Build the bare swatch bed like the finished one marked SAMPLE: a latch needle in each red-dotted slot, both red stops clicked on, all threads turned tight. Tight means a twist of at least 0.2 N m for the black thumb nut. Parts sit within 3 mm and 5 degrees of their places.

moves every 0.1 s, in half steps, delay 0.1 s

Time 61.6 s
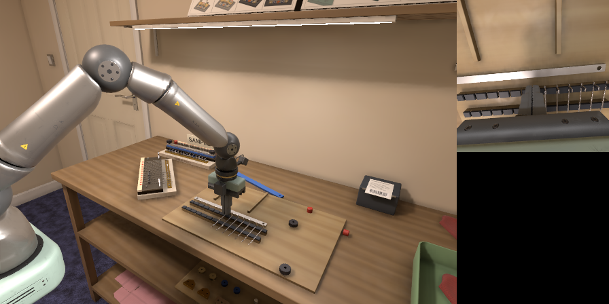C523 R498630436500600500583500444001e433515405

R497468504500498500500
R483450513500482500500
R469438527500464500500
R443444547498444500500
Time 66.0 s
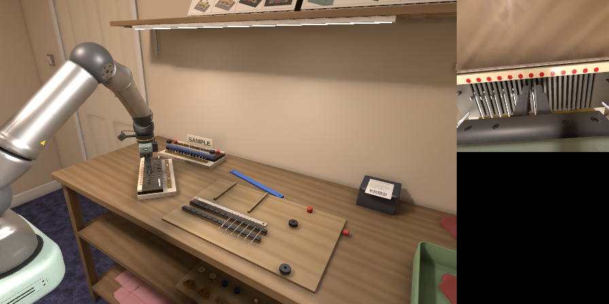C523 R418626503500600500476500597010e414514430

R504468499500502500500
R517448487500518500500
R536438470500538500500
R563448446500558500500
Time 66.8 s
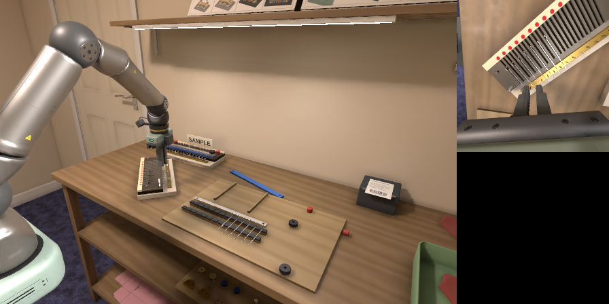C523 R442611484500600500546500589010e413502414

R599506416500578500500
R598506418500578500500
R596506418498578500500
R598508418498580500500
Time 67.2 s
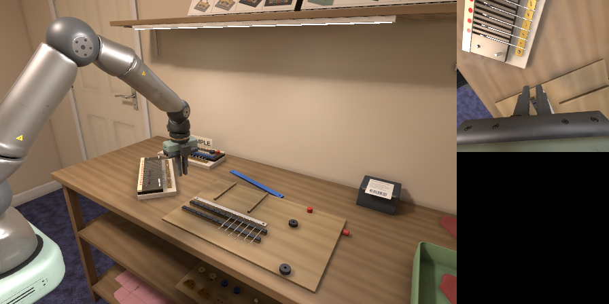C523 R463613465500600500588500547010e417502408

R598508418500578500500
R599508416500578500500
R596508418498578500500
R589514423498574500500
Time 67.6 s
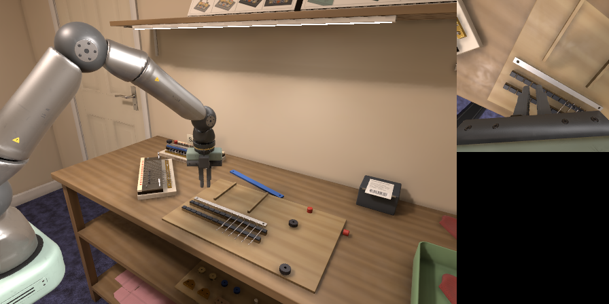C523 R485614447499600500599501488010e424506404

R582522431500568498500
R567534443500556498500
R553542457500544500500
R531546475500524500500
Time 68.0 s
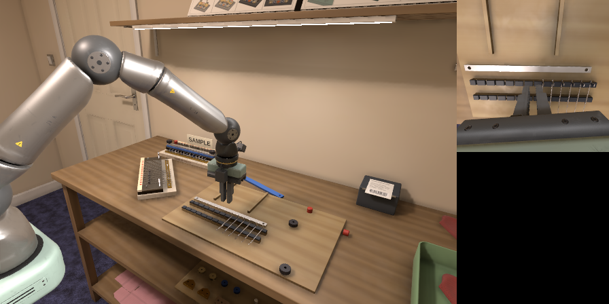C523 R500621435499600500585501447010e432513404

R514546488
R503536496
R500524498
R500510500
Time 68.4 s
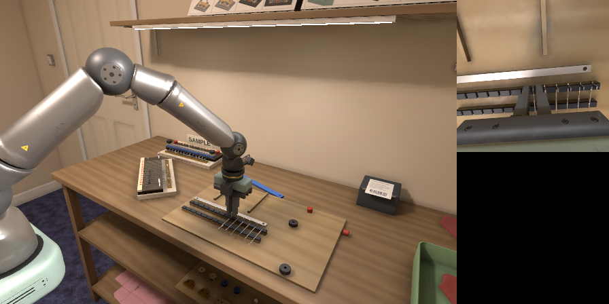C523 R502629433500600500583500444010e435517404

hold
hold
hold
R498500500500502500489
hold
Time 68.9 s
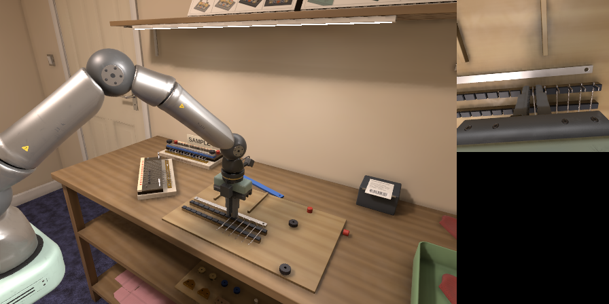C523 R502630433500600500583500444009e436517404

R500500500
hold
hold
hold
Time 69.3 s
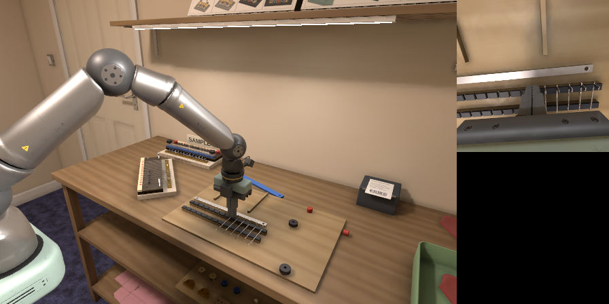C523 R502630433500600500583500444001e436517404

R500486500
R498470502500496500500
R488452512500484500500
R473440526500470500500
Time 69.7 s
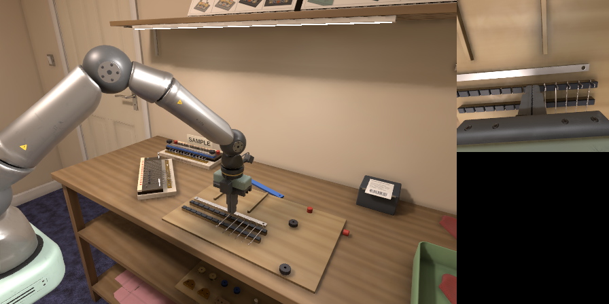C523 R501624434500600500586500448001e433514403

R449444548500452500500
R425456564500436500500
R413474576500428500500
R410484579500428500500
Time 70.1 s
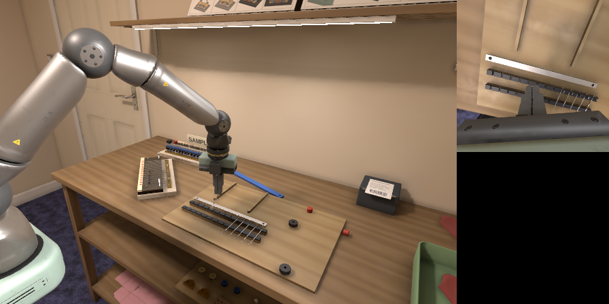C523 R486614447500600500600500490001e424505404

R410492581500428500500
R410492581500428500500
R410494579500428500500
R410494579500428500500
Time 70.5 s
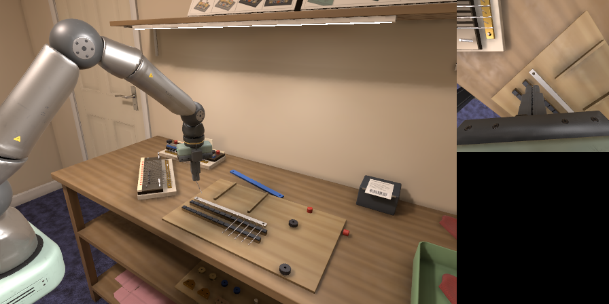C523 R466612465500600500590499545001e417502408

R410494579500428502500e489502518
R410494581500428502500
R410494579500428500500
R410492581500430500500
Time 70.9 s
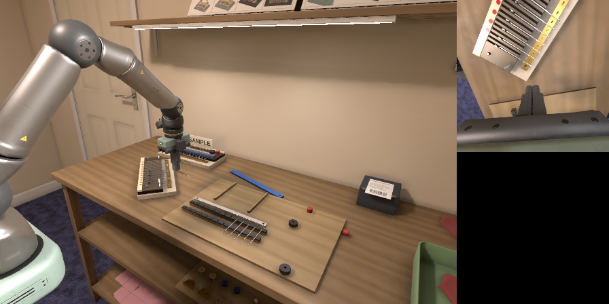C523 R446611482500600500552500585001e414503413

R412492580500430500500
R415496576502430500500
R420498569502438500500
R430502560500446500500
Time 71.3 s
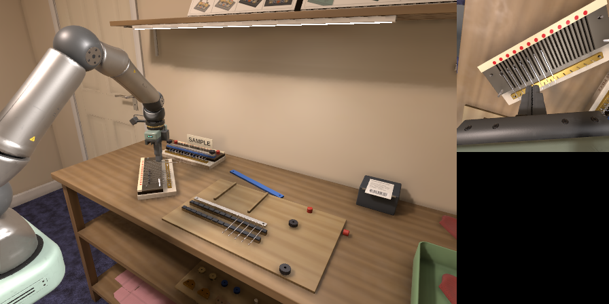C523 R427609498500600500503500600001e412506421

R444506551500456500500
R456510539500466500500
R473512524500480500500
R485514514502492502500
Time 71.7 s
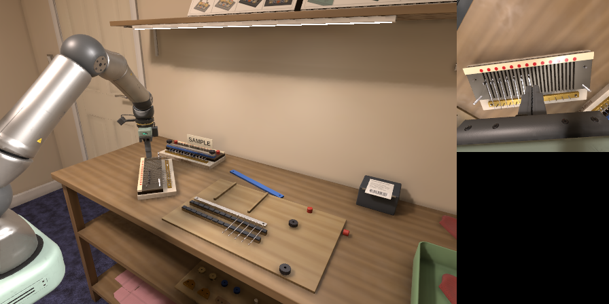C523 R417611507500600500477500597001e411510428

R495508505
R500502502500500500500
R500500500
hold
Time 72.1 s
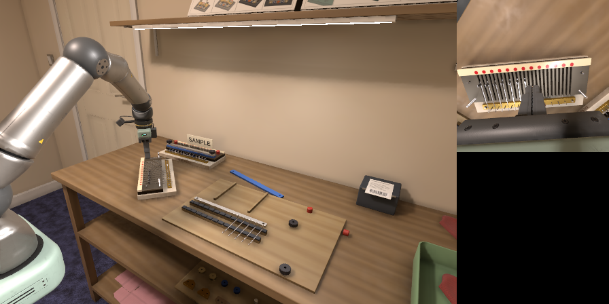C523 R417612508500600500476500597001e412511428

hold
hold
R500518500
R500538500
R500552500
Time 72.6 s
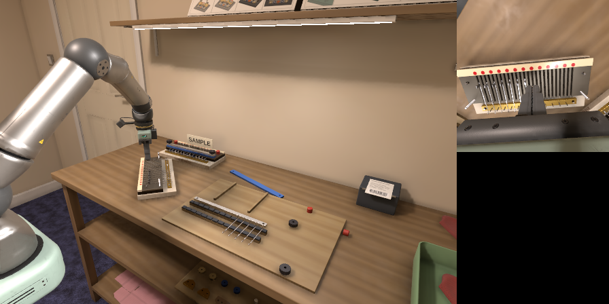C523 R417617508500600500476500597001e412513430

R500552500
R500540500
R500522500
R500508498
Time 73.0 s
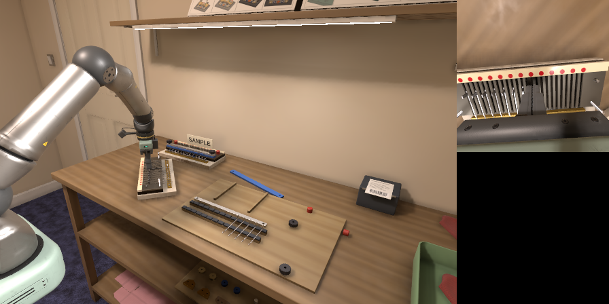C523 R417625508500600500476500597001e414516432

R500506500
hold
hold
R500500500500500500510
hold
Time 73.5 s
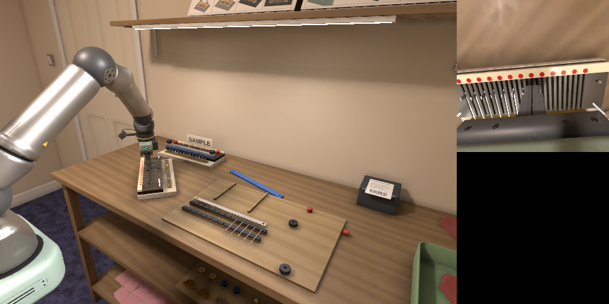C523 R417625508500600500476500597001e414517433

hold
hold
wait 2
R500486500
R502468498500502500500
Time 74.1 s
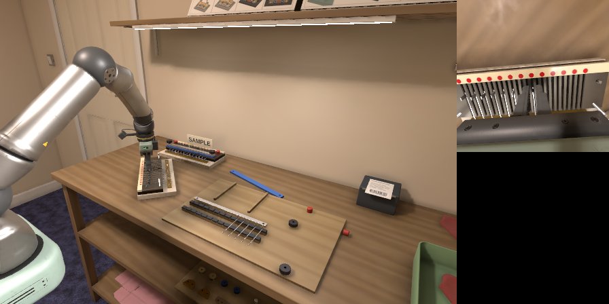C523 R417624508500600500476500597010e414516432

R515448486500516500500
R532440471500532500500
R558448450500550500500
R580466431500564500500
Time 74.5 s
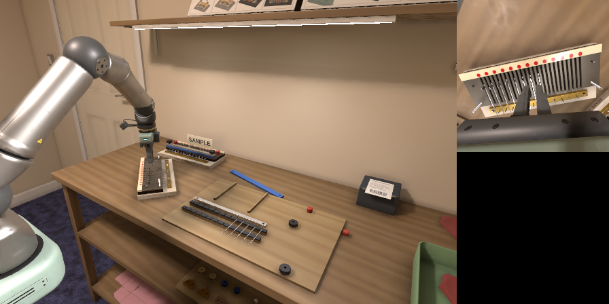C523 R424613502500600500499500600010e412509424

R592484421500570500500
R592498417498572500500
R594504418498572502500
R594506418500570500500
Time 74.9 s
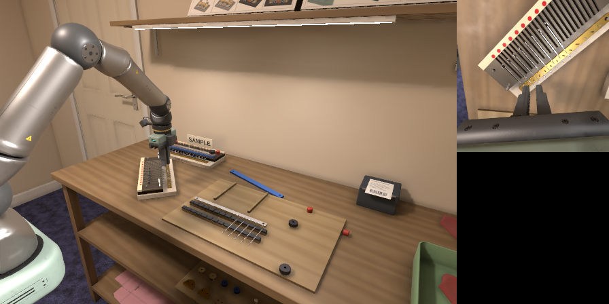C523 R444611484500600500551500586010e414504414

R594506418500570500500
R592506419500570500500
R594506419500570500500
R594506419498570500500
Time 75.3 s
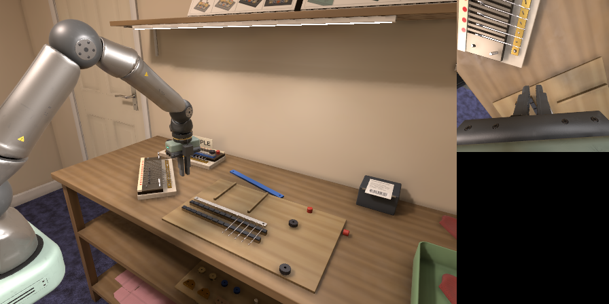C523 R465613466500600501588500547010e418503408

R594506418498570500500
R592506417500570500500
R592506417500570500500
R592510421500570498500
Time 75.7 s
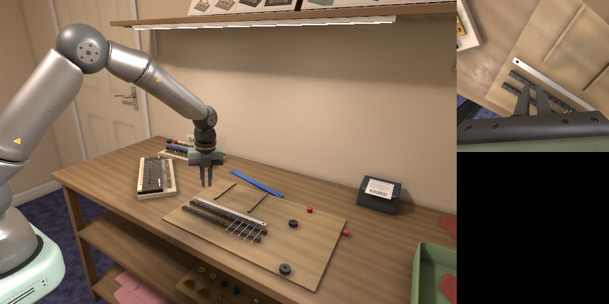C523 R486614448499600500600501495010e425506404

R587516426500566498500
R577522433498558500500
R563534444498548500500
R546542460500538500500
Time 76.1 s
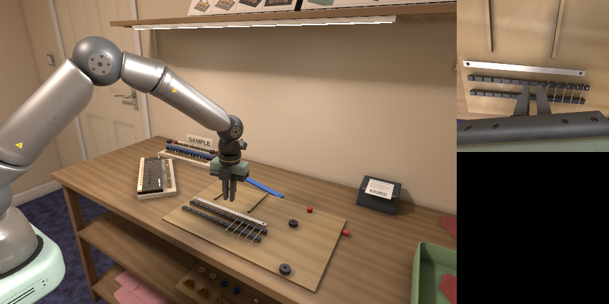C523 R503619433500600500588500452010e433513402

R527546476500520500500
R512544490500506498500
R505534497
R500522498
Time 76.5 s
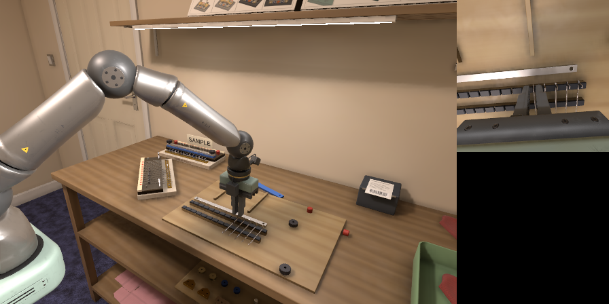C523 R507628430500600500583500444010e437518402

R500510500
R500502502
hold
hold
R500500500500500500489
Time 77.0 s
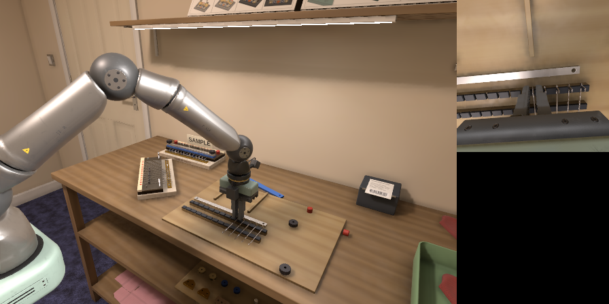C523 R507630430500600500583500444010e438519403

hold
hold
hold
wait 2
R500486500
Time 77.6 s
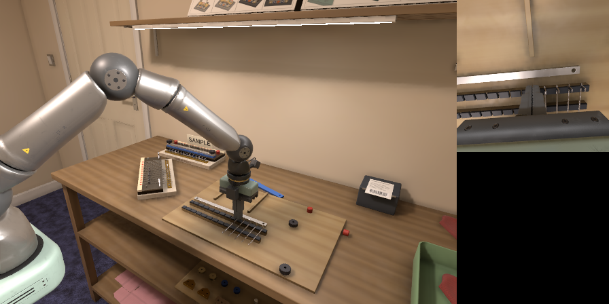C523 R507630430500600500583500444001e438519403

R497468504500498500500
R483446515500484500500
R466438530500466500500
R442444552500448500500
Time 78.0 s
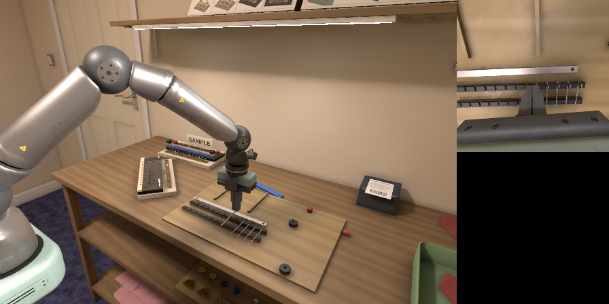C523 R503619434501600500589500455001e433513402

R420460573500436502500
R407476585498430502500
R407486585500428500500
R407492585500428500500
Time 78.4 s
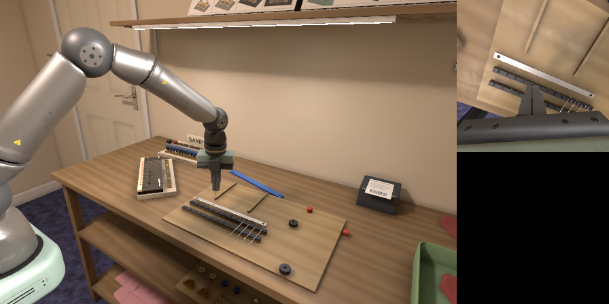C523 R484613451500600500600500506001e423505404

R407494585500430500500
R405494588500430500500
R405494586500430502500
R405494586500430502500
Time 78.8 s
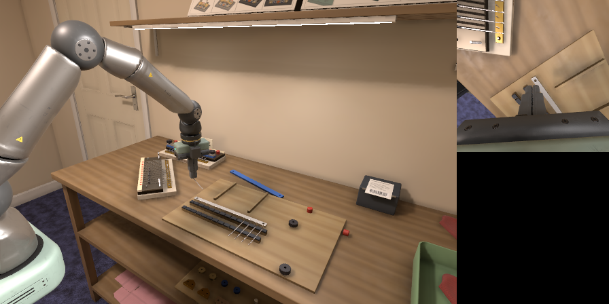C523 R463612469500600500583500556001e417503409

R407494587500430500500
R407494585502430500500
R405494584502430500500
R407494585500430500500
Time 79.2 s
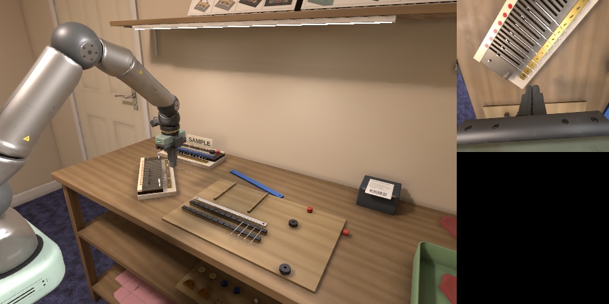C523 R442610488500600500542500591001e414504416

R407494587500430500500
R415498578500436502500
R425500568500444502500
R439506556502454500500
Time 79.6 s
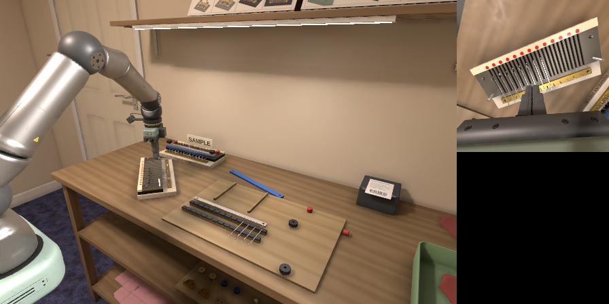C523 R423610505500600499494500600001e412509426

R453510544502466500500
R470512529500480500500
R483514515500492500500
R493510505
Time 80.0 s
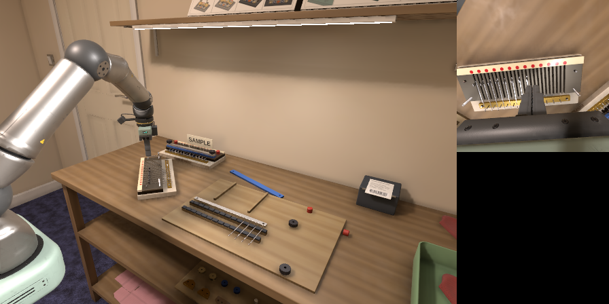C523 R416612512500600500476500597001e411513431

hold
R500500500
hold
R500502500
R500518500
R500536500500498498500
